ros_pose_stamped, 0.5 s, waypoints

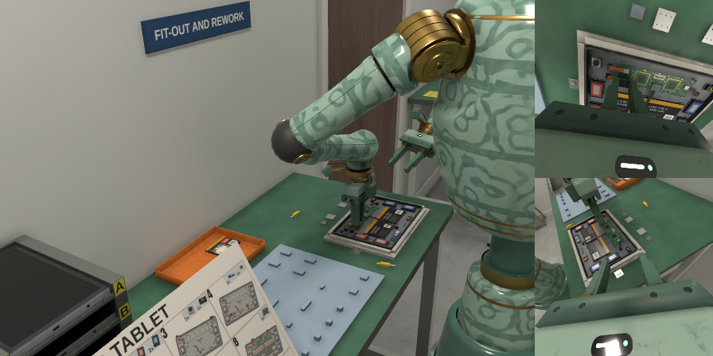R 454 28 105, -27 82 -51, 95 31 0, 50. L 306 235 41, 0 0 -100, 65 -76 0, 18. Base. Camera -778 769 717, 88 -23 -41, -28 -96 -5
right_pose: {position: {x: 0.4540, y: 0.0276, z: 0.1047}, orientation: {x: -0.507, y: -0.704, z: -0.292, w: 0.402}}
right_gripper: {position: 0.0504}
left_pose: {position: {x: 0.3063, y: 0.2354, z: 0.0408}, orientation: {x: -0.938, y: -0.346, z: -0.003, w: 0.001}}
left_gripper: {position: 0.0177}
base: {forward: 0.0000, left: 0.0000, turn_left: 0.000}

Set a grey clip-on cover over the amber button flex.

left_pose: {position: {x: 0.3065, y: 0.2356, z: 0.0324}, orientation: {x: -0.940, y: -0.342, z: -0.002, w: 0.001}}
left_gripper: {position: 0.0150}
base: {forward: 0.0002, left: 0.0000, turn_left: 0.000}
